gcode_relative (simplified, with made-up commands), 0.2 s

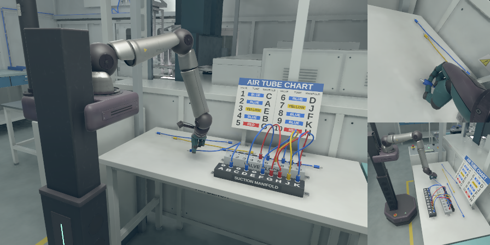R 517 -162 26, -4 9 -100, 91 42 0, 0, tips 18 35 106, 19 57 107, 7 44 65, -10 41 57, -22 40 52. Base. Camera -620 -611 554, 87 39 -29, 41 -91 2

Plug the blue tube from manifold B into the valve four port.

G91 G1 X2.2 Y-10.6 Z7.2 A-1.6 B-0.7 C-0.7 S0.0
M100 (middle) 0.0 1.0 -1.5
M100 (ring) 0.1 0.8 -1.0
M100 (little) -0.3 0.9 -1.1
